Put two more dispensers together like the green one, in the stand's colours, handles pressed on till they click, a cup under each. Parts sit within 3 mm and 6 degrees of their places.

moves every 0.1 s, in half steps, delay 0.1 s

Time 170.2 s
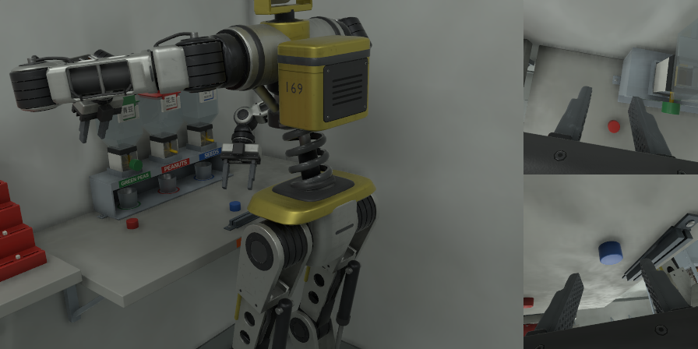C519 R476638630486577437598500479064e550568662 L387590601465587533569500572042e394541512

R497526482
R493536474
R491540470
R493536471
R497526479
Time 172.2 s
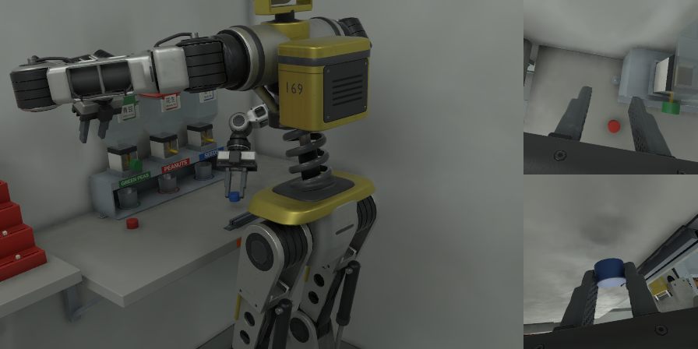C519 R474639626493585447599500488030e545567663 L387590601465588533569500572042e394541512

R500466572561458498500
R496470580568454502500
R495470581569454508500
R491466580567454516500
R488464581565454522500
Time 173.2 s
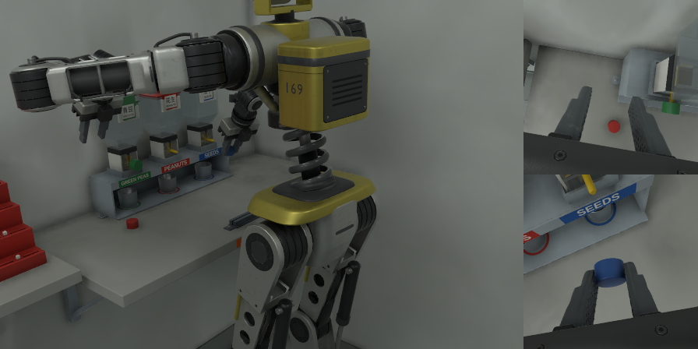C519 R468619668456576547573500568030e553549668 L387590601465588533569500572042e394541512

R460484558526476524500e518506497
R463498545513488513500
R470504530
R483502514
R495500503
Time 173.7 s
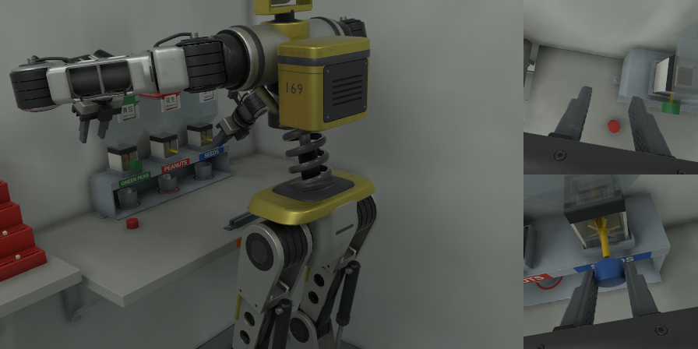C519 R460617679442565550565500576030e554550668 L387590601465588533569500572042e394541512

hold
hold
R496500505
R491500508502502501500
R487500510
R485500511
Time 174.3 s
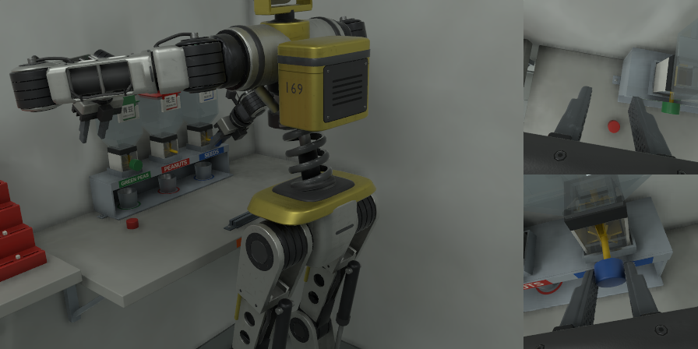C519 R458617680442564551566500575030e552550668 L387590601465587533569500572042e394541512

R487500513
R485500511
R484500513
R481500513
R479498519
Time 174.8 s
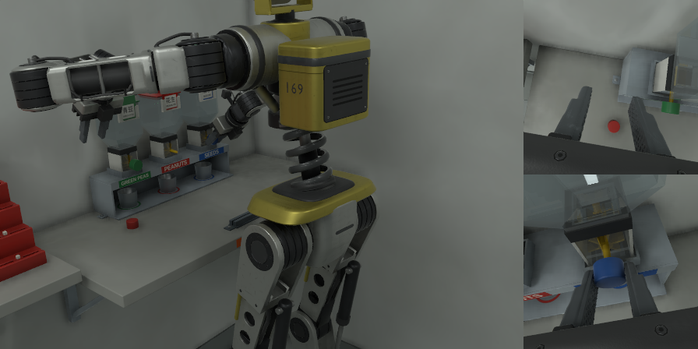C519 R455617683442564550566500575030e550550668 L387590601465587533569500572042e394541512

R475500524
hold
R476502519 L496504502
R483502514
R491502508e494496501
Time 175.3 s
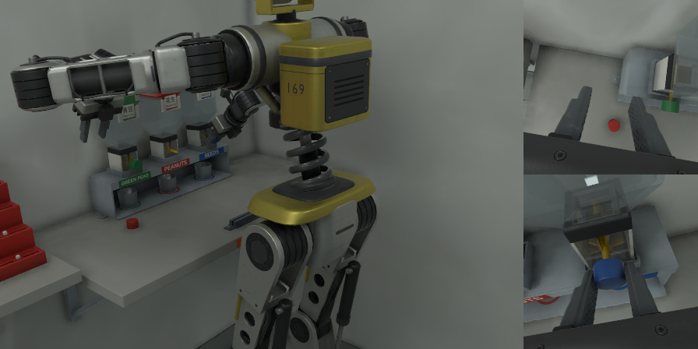C519 R455617683443565550566500575030e549550668 L387590601464587533569500572042e394541512

R491502508e494498501 L496504505
R491500508
hold
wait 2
R496500502
R503500497
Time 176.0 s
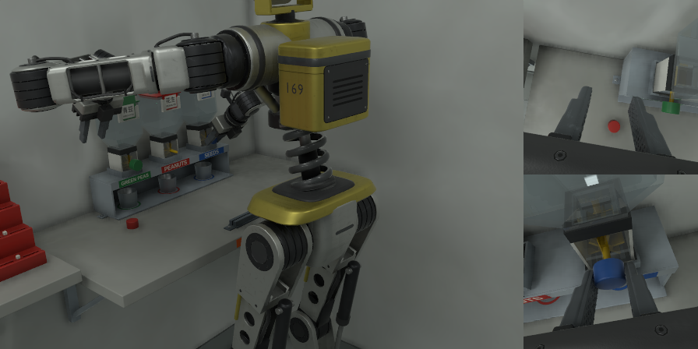C519 R455617683443564551566500575030e549550668 L387590601465587533569500572042e394541512

R508500494
R512500489
hold
hold
hold
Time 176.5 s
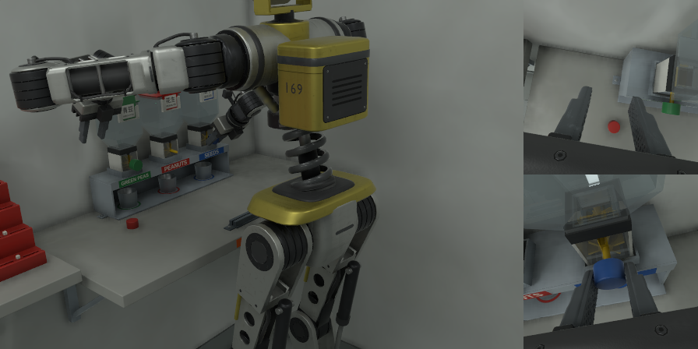C519 R456617682442563551566500575030e551550668 L387590601465588533569500572042e394541512

R500500500 L502512494495492493522
R497500503 L503528490487482484500
R497500503 L506548487477468471500
R497500503500500500518 L508564484472456459500
L511574480472448449500
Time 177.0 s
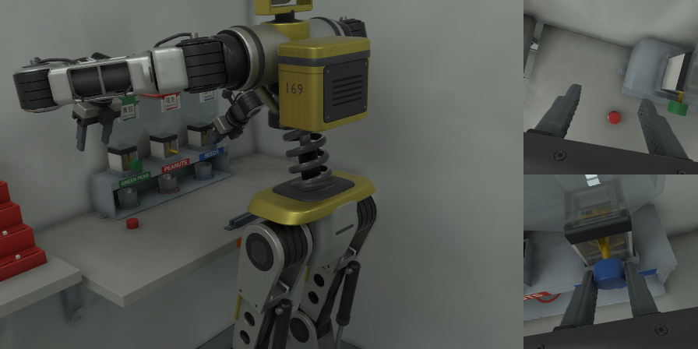C519 R455617682442564551566500575030e550550668 L388598599476596516554500584064e394544520

R501498498 L515578479476444441500
R509490489 L517578483481444438500e509536530
R521478484497500497500 L516576487487444437500
R538468482489502488500 L516574490495444437500
R550466484479504475500e523440506 L516572493501446439500
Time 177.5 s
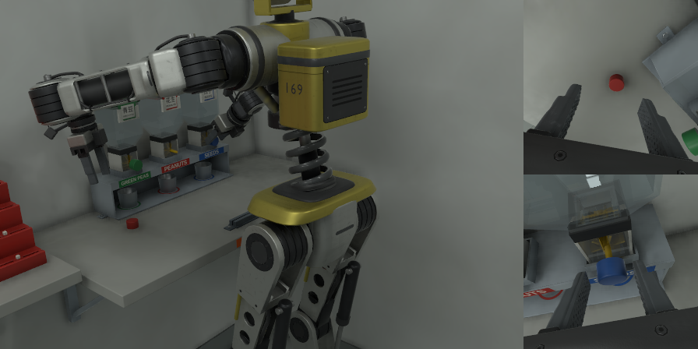C519 R459614680443566549566500575048e554546669 L392619595531595499504500600064e397556528

R546474494470504465500e511434506 L518568500505454450500
R542484506463504459500e500458503 L523566506509464461500
R533492507465504464500e496480502 L526556509508476475500
R523494503473504473500 L523540506
R512494502484502484500 L515522504501498498500
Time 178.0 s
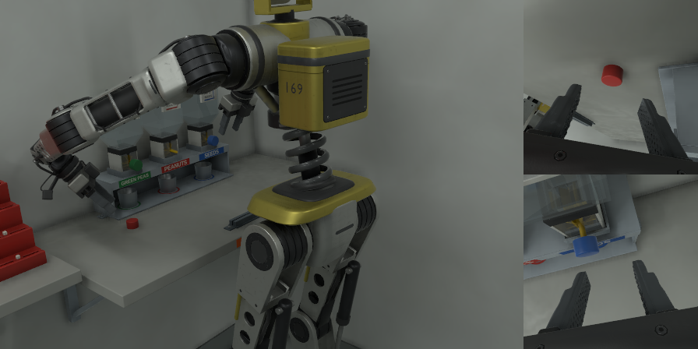C519 R470609680470591529569500573048e555536669 L398637595561576520470500595064e402568529

hold
hold
R500500500 L510510503499500502492
L519524508
L528536510
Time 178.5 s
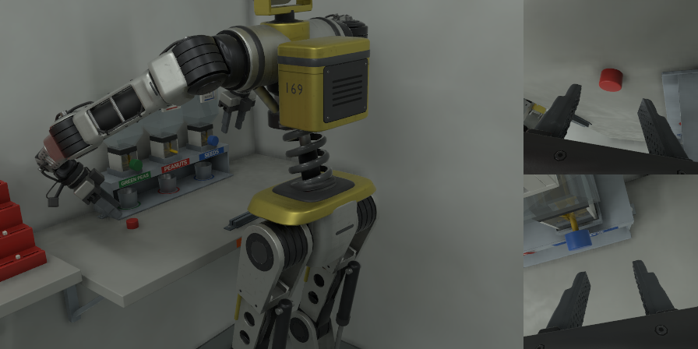C519 R471608680474593525569500572048e554536669 L401640596561577520469500595064e403570530

L531540513
L528534510
L521524507
L509512502
L503504500
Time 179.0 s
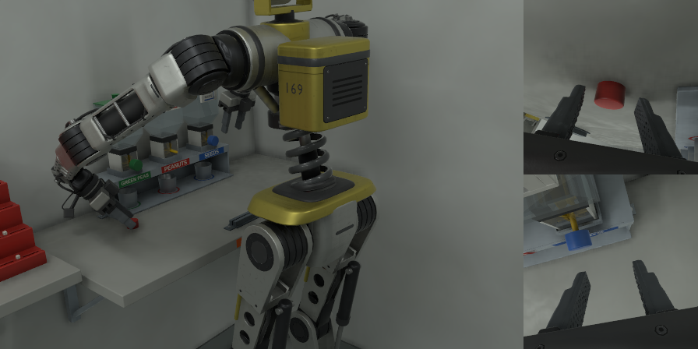C519 R471608680474593525569500572048e554536669 L408649599561577519469500595056e406574532

hold
L500500500
L500500500499500502460
L500500500500500500460
L500500500500500500460
L500500500500500500469
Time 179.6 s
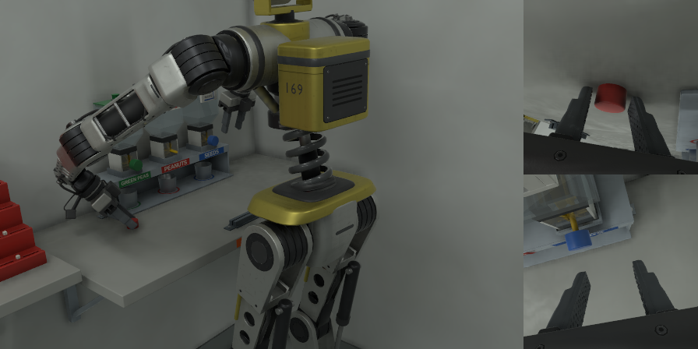C519 R471608680474593525569500572048e554536669 L408649599561577520469500595031e406574532

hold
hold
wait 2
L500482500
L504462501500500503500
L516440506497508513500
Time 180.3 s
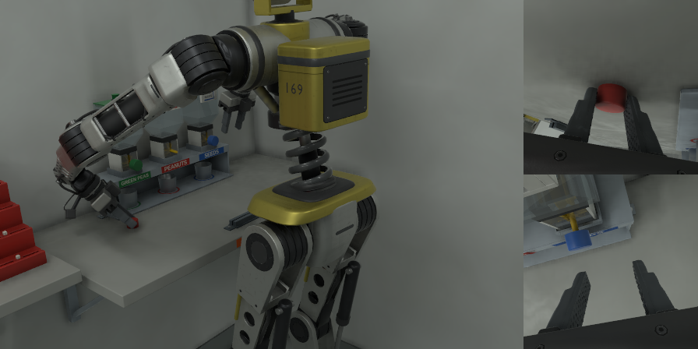C519 R471608680474593525569500572048e554536669 L408646599560577519469500595031e404572529

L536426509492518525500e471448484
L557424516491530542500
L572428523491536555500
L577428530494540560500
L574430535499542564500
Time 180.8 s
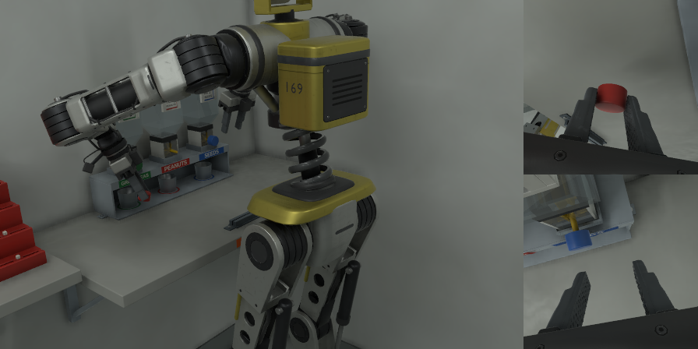C519 R471608680474593525569500572048e554536669 L421627603530595503493499600030e399558533

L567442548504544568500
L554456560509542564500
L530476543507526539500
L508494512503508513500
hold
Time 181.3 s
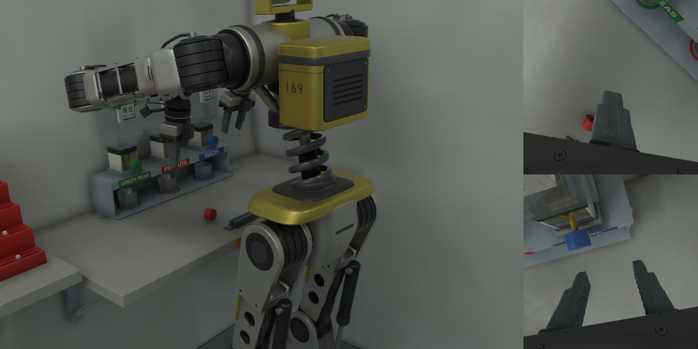C519 R471608680474593525569500572048e554536669 L435615615481598505526500597000e404551553

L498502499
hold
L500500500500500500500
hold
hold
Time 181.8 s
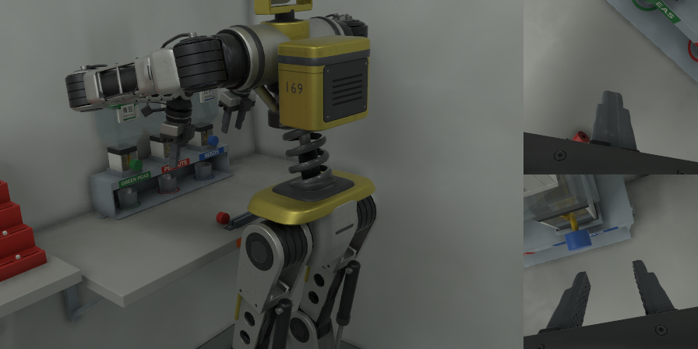C519 R471608680474593525569500572048e554536669 L435615614481598505526500597000e404551553

hold
B498500500
B489500500
B474500500
B461500500
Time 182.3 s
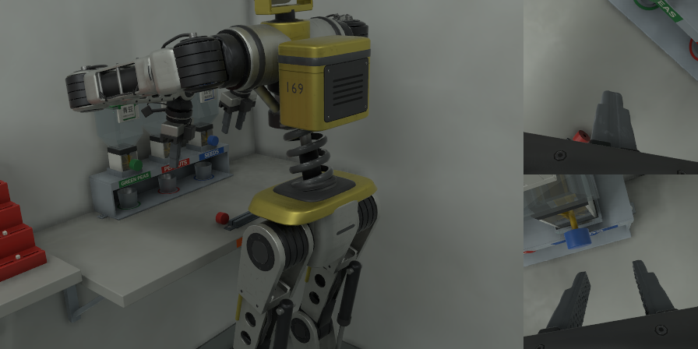C519 R473608678474593525569500572048e558536666 L436615612482598505526500597000e408551549

B458500500
B464500500
B479500500
hold
hold
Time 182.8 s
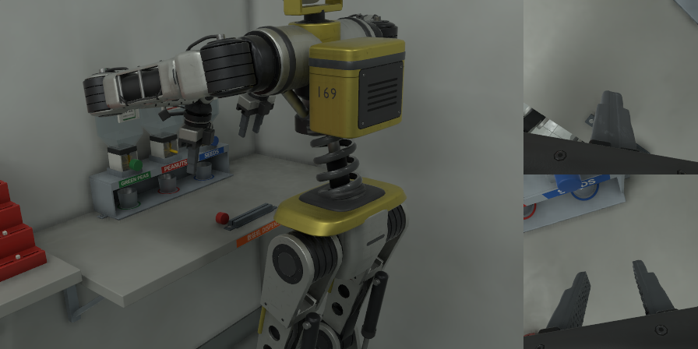C519 R485608665474593525569500572048e568536654 L449615599481598505526500597000e418551538

hold
hold
hold
hold
hold
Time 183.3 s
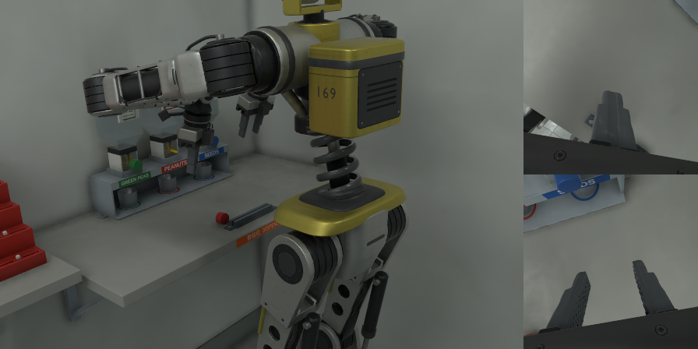C519 R485608666474593525569500572048e568536655 L448615600481598505526500597000e418551539

L512508495503506505540
L529516487508514512540
L551528480515524520540
L566538474520532529517
L579544467520540535500
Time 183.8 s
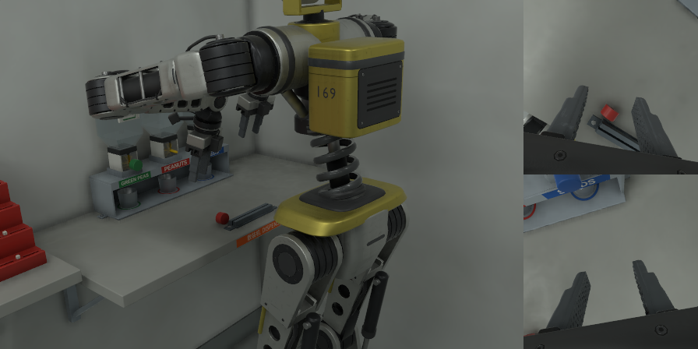C519 R485608666474593525569500572048e568536655 L456620596471594516539496592056e420555541

L585548466521542538500e554540555
L572554476518540535500e562542554
L550558490514532530500e558544540
L522550502509518518500e536530519
L498534512503508505500e515514504
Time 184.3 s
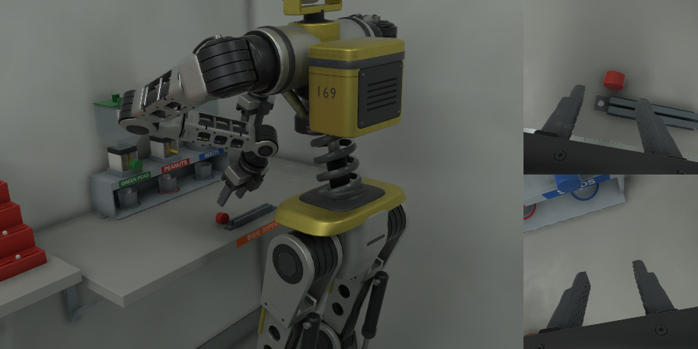C519 R485608666474593525569500572048e568536655 L475634590454578544569500572056e434566552

L492518509
hold
hold
hold
L491512508500496500500
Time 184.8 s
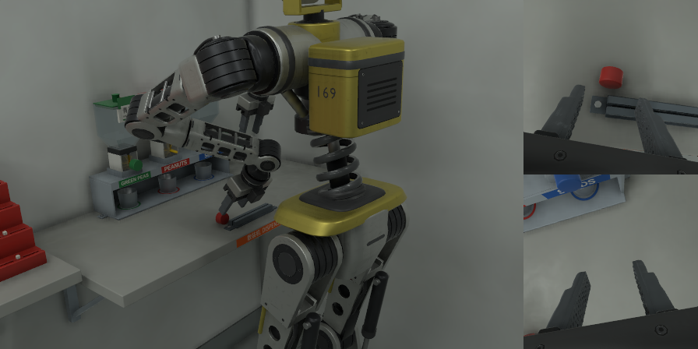C519 R485608666474593525569500572048e568536655 L474637592454577545570500571056e434566552

L484524516500492500500
L479534522500494500500
L475540524500496500500
L479536519e506508499
L486524514e503502503
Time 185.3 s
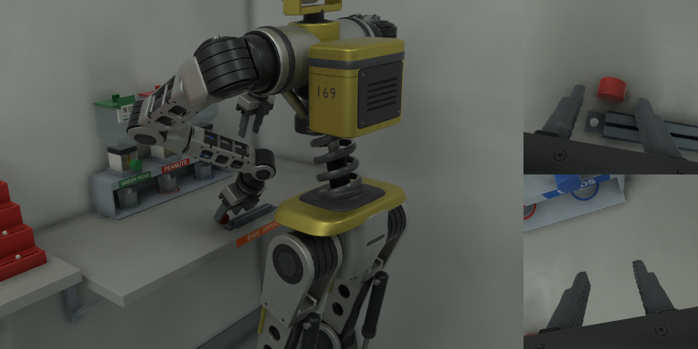C519 R485608666474593525569500572048e568536655 L468647597452577543567500575056e436569551

L492510506500500500500
hold
L500500500
L500500500500500500460
L500500500500500500460
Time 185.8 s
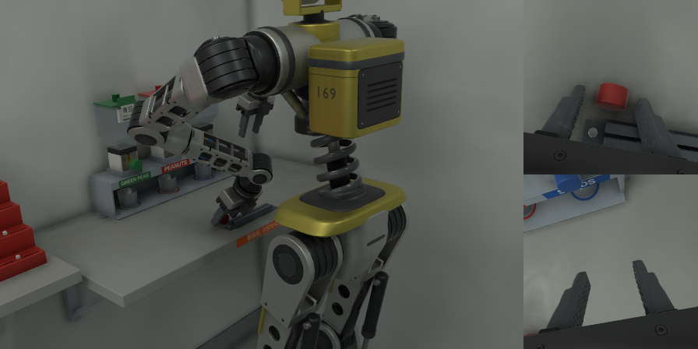C519 R485608666474593525569500572048e568536655 L467648598452577543567500575038e436570551

L500500500500500500462
hold
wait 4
L500484500
L500466503
L492450516
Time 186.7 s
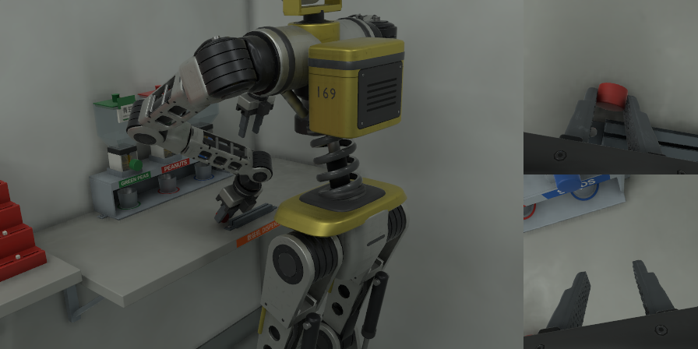C519 R485608666474593525569500572048e568536655 L467644598452577543567500575030e435568551

L481440536e484456510
L466442560e486450514
L458450579500498500500e492454516
L453452588e497460516
L453452591e503462518
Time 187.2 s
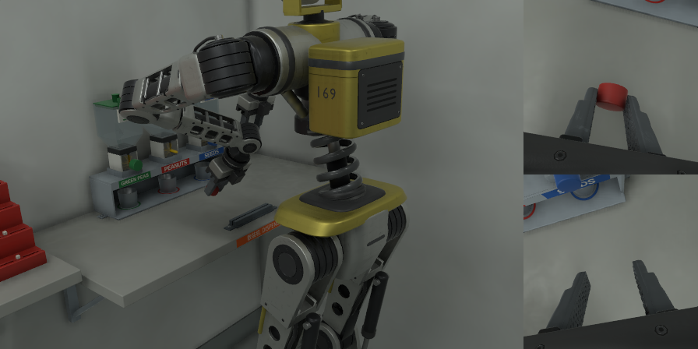C519 R485608666474593525569500572048e568536655 L458629616452577542566500575030e431556555

L453454591
L452454590
L452456587
L453462583502498501500e522480523
L454478571e525488523
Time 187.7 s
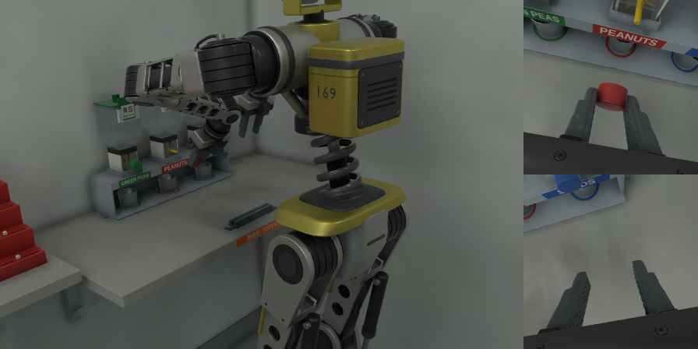C519 R485608666474593525569500572048e568535655 L444617640451577542565500576030e435549560

L457494555e520500514
L464502538e515506510
L472504524
L485504511
hold
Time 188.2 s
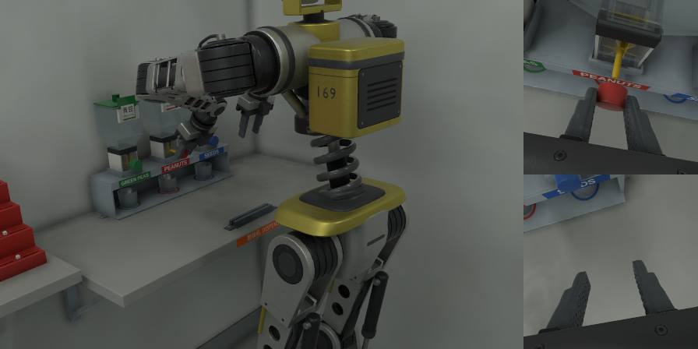C519 R485608666474593525569500572048e568536655 L436617650451577542565500576030e439550563

hold
hold
L497502503506498508500
L493502505513494513500
L491502508510494510500
L488500511505498507500
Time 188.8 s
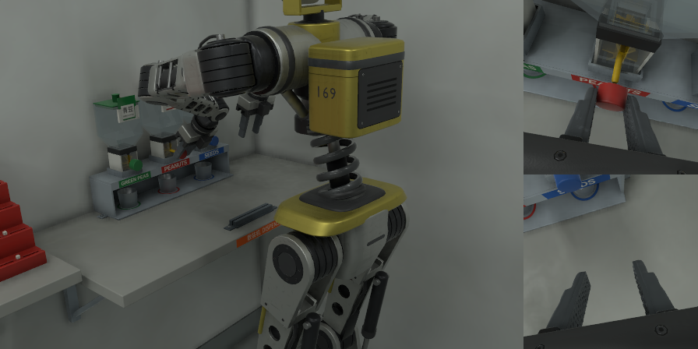C519 R485608666474593525569500572048e568536655 L434617651445570545563500578030e441551564

L487500513
L484500513
L480500515
L482502516
L479500516
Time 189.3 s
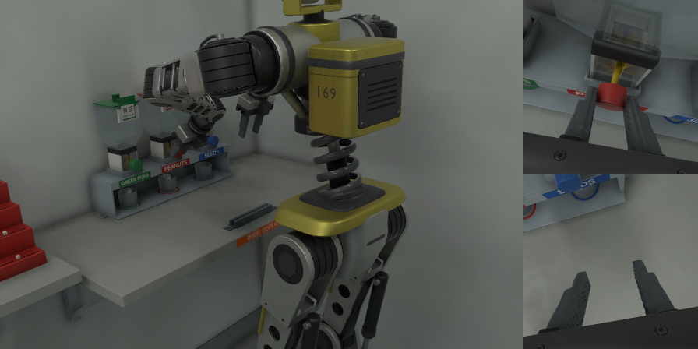C519 R485608665474593525569500572048e568536655 L431617654444570545562500578030e443552565

L472502521502500501500
L471502523
L473502520
L479502513
L485502509
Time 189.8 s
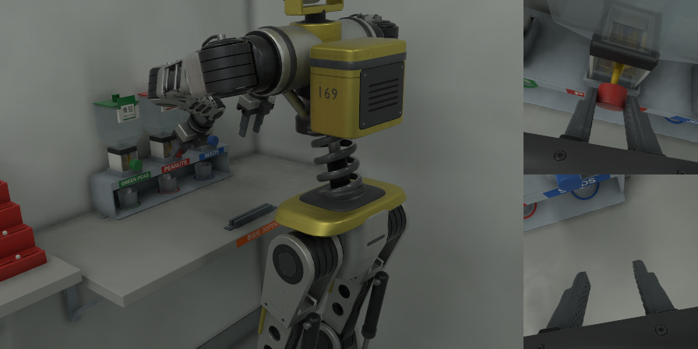C519 R485608665474593525569500572048e568536655 L431617654445571543562500579030e444553566

hold
L485500509
hold
hold
L492502504e499494502
L500502497
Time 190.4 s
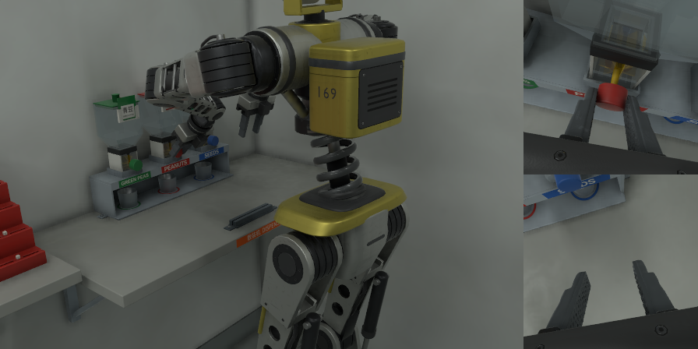C519 R485608666474593525569500572048e568536655 L431617654444570544562500578030e443552565

L506502492
L512500489
L509500492
hold
hold
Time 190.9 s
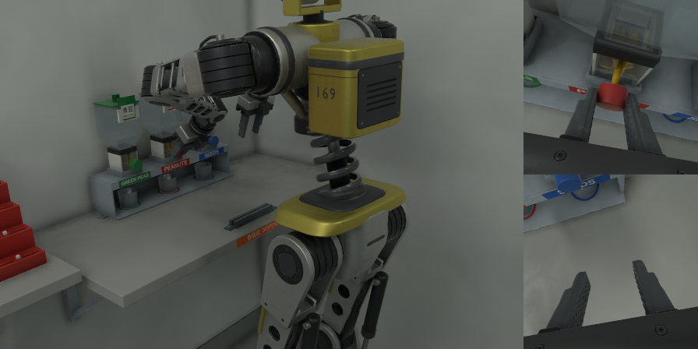C519 R484608666474593525569500572048e568536655 L432617653443569545562500578030e442551565

hold
L503502500
L502502501
L497500503
L496500505
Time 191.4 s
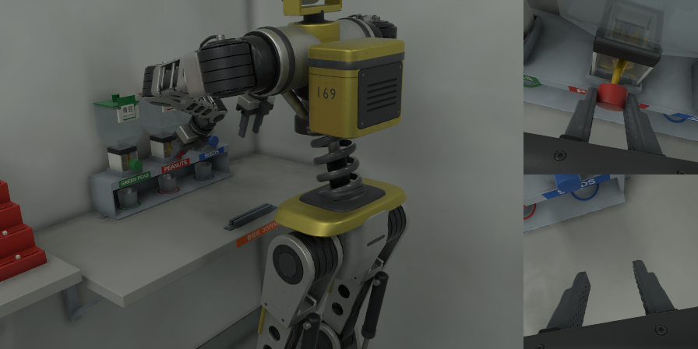C519 R485608666474593525569500572048e568536655 L432617653444569545562500578030e442552565

hold
L499500502500500500518
hold
hold
hold
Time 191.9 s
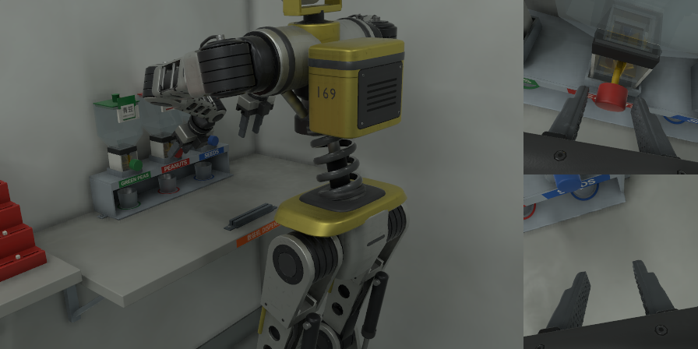C519 R485608666474593525569500572048e568536655 L431617654444569545562500578048e442552565

L501498498
L509488492
L518478481
L527476458497500495500
L532484433489502488500e451470468
L527506408482502480500e443478456
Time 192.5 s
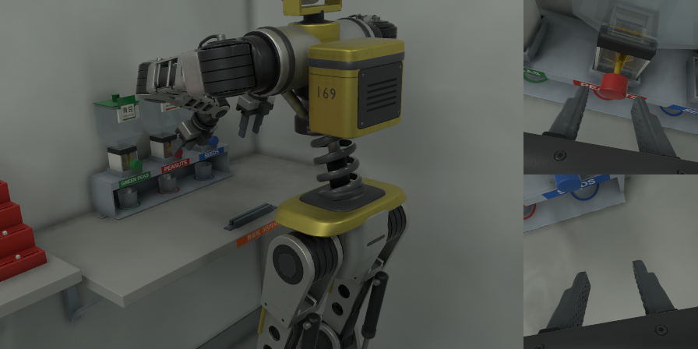C519 R485608666474593525569500572048e568536655 L436613647446572544563500578048e435547561

L519530389478502474500e439492445
L516540381475504471500e438500433
L516540381475504471512e445504431
L518538390476502472500e456506437
L515534403479502475500
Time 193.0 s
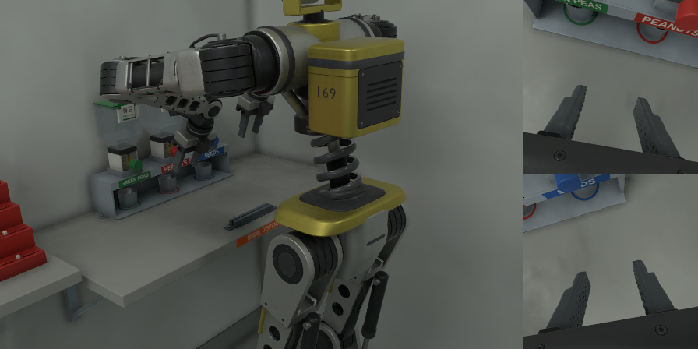C519 R485608666474593525569500572048e568536655 L442621616467590529565500576060e420547544

L510526428484502482500
L508516452489502488500
L505508475492500494500
L501504493497500497500
hold
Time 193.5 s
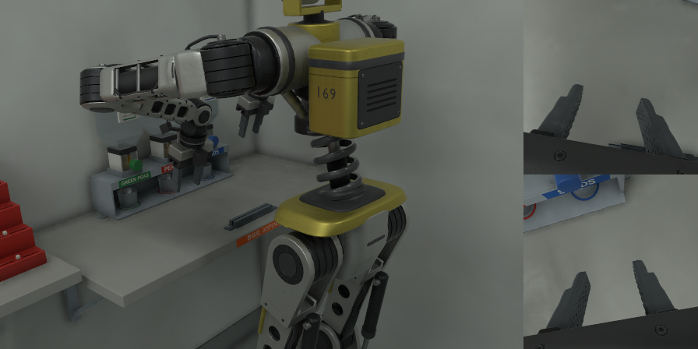C519 R485608666474593525569500572048e568536655 L444626602479596519566500575060e416548537

hold
hold
hold
hold
hold
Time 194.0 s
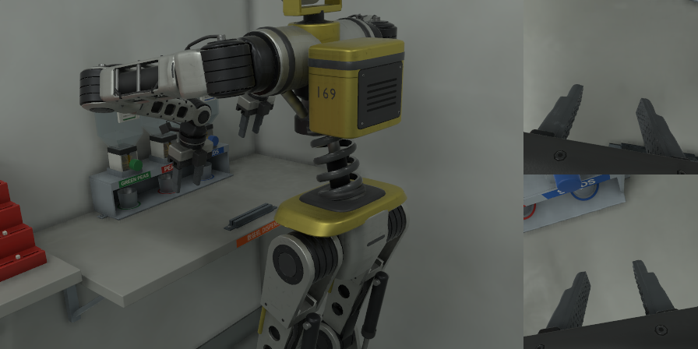C519 R485608666474593525569500572048e568536655 L444626602479596519566500575060e416548537

hold
hold
hold
hold
hold
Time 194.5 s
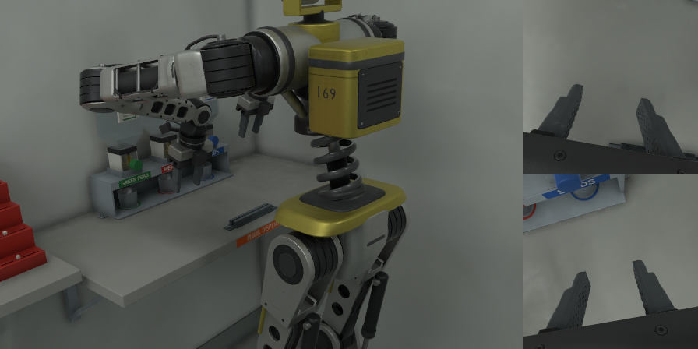C519 R485608666474593525569500572048e568536655 L444626602479596519566500575060e416548537

done
